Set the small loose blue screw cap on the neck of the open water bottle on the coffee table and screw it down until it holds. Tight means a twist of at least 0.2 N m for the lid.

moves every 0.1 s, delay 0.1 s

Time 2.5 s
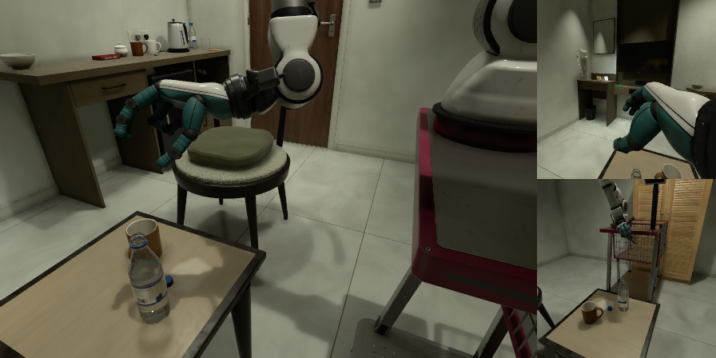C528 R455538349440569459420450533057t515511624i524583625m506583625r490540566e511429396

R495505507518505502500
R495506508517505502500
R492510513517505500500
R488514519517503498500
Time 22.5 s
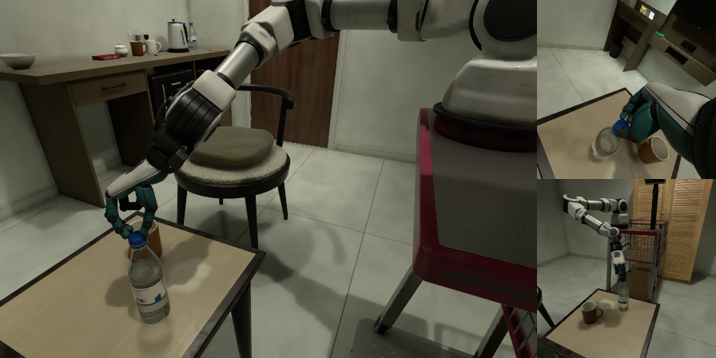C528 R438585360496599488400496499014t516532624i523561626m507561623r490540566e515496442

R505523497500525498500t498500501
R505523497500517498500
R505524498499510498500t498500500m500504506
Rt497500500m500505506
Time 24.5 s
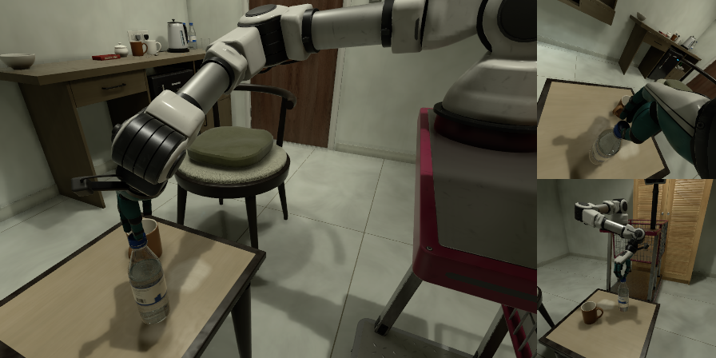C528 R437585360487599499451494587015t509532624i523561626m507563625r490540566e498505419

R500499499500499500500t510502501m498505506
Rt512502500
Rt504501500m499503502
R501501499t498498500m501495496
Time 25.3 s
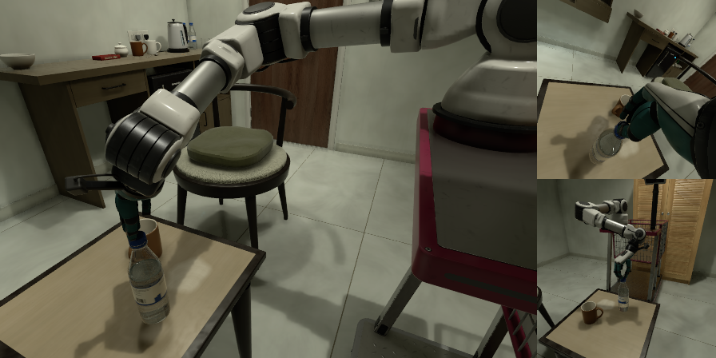C528 R437584360487599499452495588013t518535624i523561626m506563626r490540566e498504419

R501495500t496496501m500496498
R501492499m500499500
R501487499t499495500i500504500m500505501
R502478499501499501500t501485500i500516500m500518501
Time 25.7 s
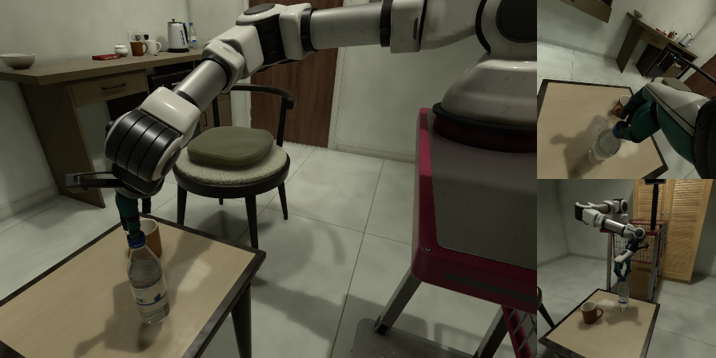C528 R437583360488599499452495588015t514531625i523561626m507560624r490540566e498504419

R504469500503497501500t501476500i500524500m500523501e499472501
R510462499507494501500i500521500m500521500e498457497
R516459498510491502500e498446494
R520462498512489503500e500444490
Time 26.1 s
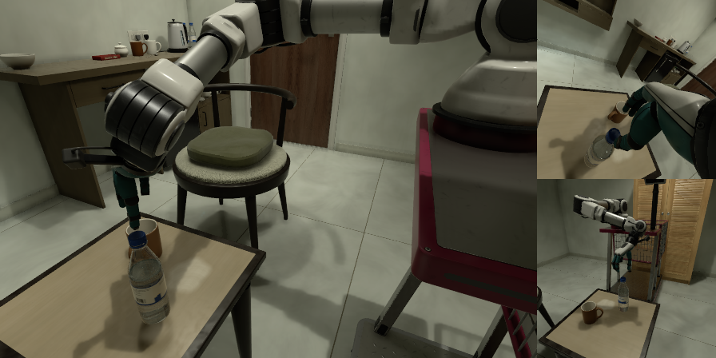C528 R439572360486599503448490585059t514509625i523584626m507583626r490540566e497493419

R521468499512488504500m500502500e502453490
R522471498513487505500e503453486
R521473499512488505500e504456484
R517479499509491504500
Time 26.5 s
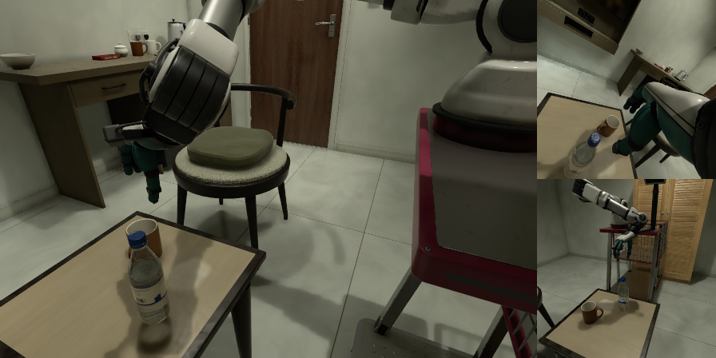C528 R447557360478596517435472571068t514505625i523588626m507588625r490540566e498471415

R511487499506495502500
R505493499503498501500
hold
R501499500
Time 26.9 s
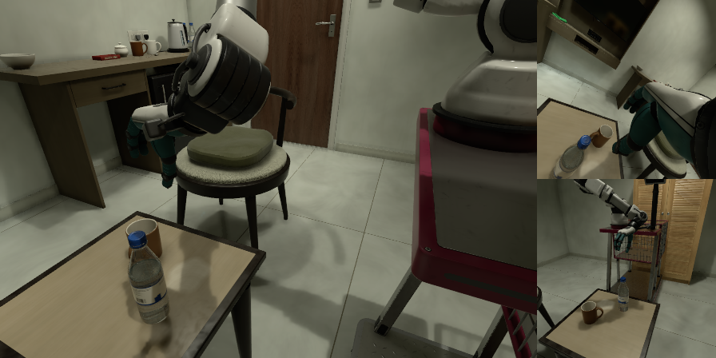C528 R452551360471593524431463562068t514505625i523588626m507588625r490540566e499462411

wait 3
R501498500
hold
R501499500
hold
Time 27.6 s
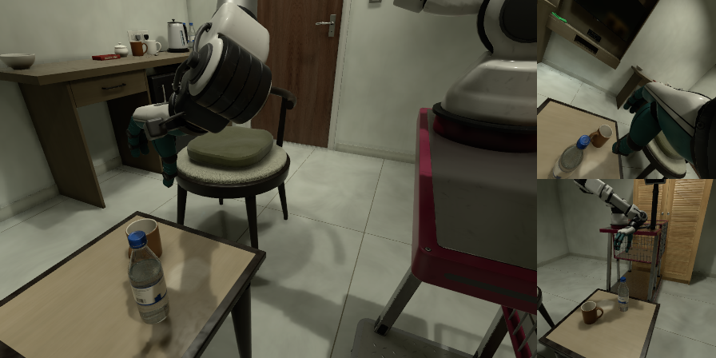C528 R452551361472593524431463562068t514505625i523588626m507588625r490540566e499462412

hold
hold
hold
hold
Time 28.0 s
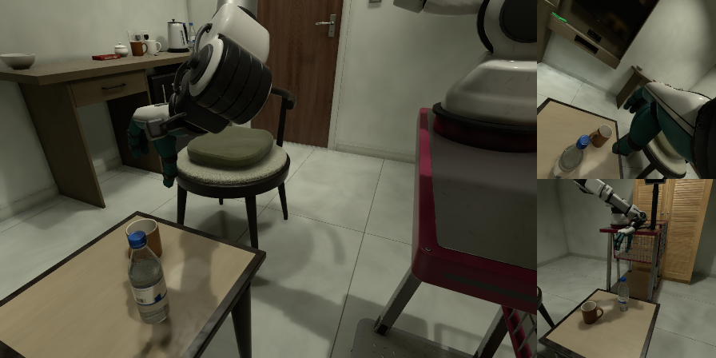C528 R452551361472593524431463562068t514505625i523588626m507588625r490540566e499462412

hold
hold
hold
hold
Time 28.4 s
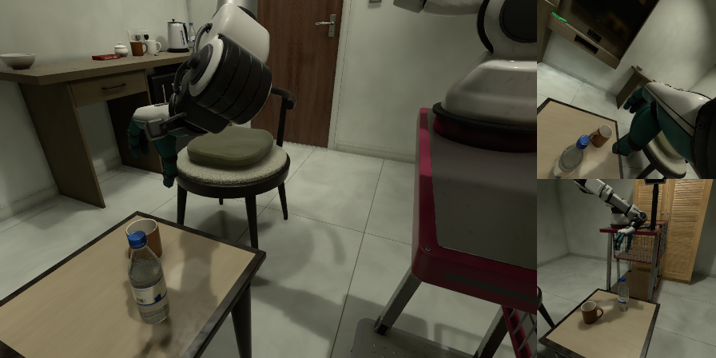C528 R452551361472593524431463562068t514505625i523588626m507588625r490540566e499462412

done
